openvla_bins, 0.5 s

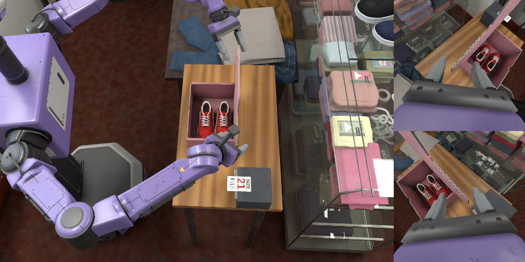R 113 35 1105, 47 -19 86, 79 53 -32, 62. L 133 -274 1266, 41 86 32, -85 48 -22, 62. Camera 1196, -5 -47 -88

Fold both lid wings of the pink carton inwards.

123 124 139 129 140 154 95 122 138 132 127 115 103 94
